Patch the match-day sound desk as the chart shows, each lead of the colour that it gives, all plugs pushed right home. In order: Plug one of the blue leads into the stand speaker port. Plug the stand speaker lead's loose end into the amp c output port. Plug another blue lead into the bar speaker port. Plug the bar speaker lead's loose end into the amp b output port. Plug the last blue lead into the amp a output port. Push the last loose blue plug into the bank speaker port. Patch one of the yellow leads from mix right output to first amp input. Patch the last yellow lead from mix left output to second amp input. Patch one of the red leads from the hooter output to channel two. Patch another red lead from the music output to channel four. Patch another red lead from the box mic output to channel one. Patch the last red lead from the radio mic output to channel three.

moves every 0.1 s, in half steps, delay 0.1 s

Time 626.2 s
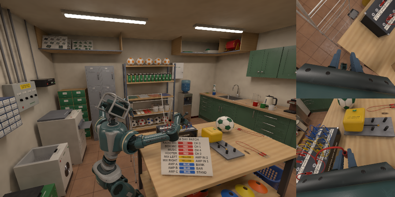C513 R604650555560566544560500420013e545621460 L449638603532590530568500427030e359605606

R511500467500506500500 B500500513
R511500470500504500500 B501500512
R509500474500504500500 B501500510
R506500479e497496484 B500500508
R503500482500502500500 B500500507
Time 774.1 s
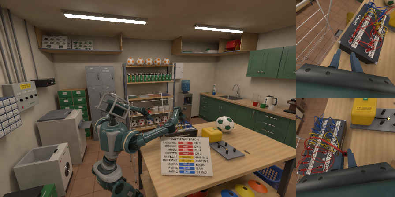C513 R594643570546580538564500423013e542612479 L508657616555575537557499418030e402605606

R419440513500490500500 L403460487491490511500
R418440514500488500500 L398470487492490509500
R412444516500486500500 L390476487492490509500
R409454516498486501500 L388478487491490511500
R403464518498486501500 L389478486491488511500
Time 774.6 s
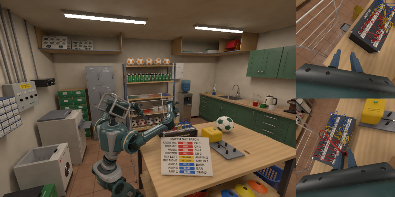C513 R571627574542580543573499431013e538603478 L480647613545581536565498424030e378600606

R402476520500486500500 L393480485493490511500e419498487
R400484521500484500500 L393482485493490511500e419504484
R403490521500484500500 L393482488492490512500e420514486
R404494526500484500500 L393480488491490511500e422520485
R407504529500486500500 L398480487492490509500e428524482
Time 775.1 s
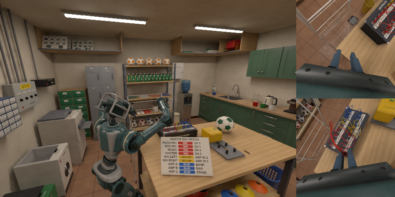C513 R544621579535580549582499442013e534598481 L451641609534587534572499431030e356603603

R419522537501488502500 L424486490496492508500
R433538548501490502500e486498540 L454492494497494505500
R452554555498492501500e486504548 L480498498
R471560556500494500500e490514547 L494500499
R503554550
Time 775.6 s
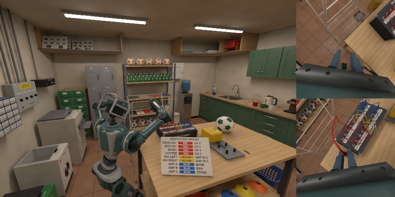C513 R525630592530580551587499450013e531599493 L436639607529590533576499435030e348607601

R532542541
R561530532500502500500
R583518527500504500500
R596514524500506500500
R603514523502506499500
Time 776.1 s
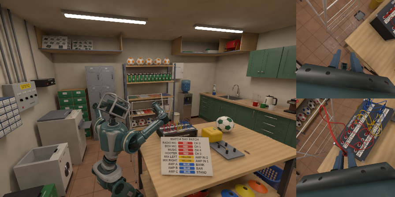C513 R540640602530580551586500449013e532606500 L436638607529590533576500435030e348607601

R603518523502506499500
R596526521502506499500
R582542520502506499500
R570560515502506499500
R550576510500506500500
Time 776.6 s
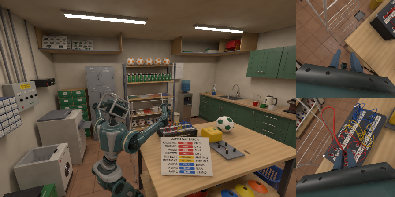C513 R565649607533580550583500445013e532616507 L436639607529590533576500435030e348607601

R535584507
R521582506502502499500
R511576504502502499500
R506556501
R502534499
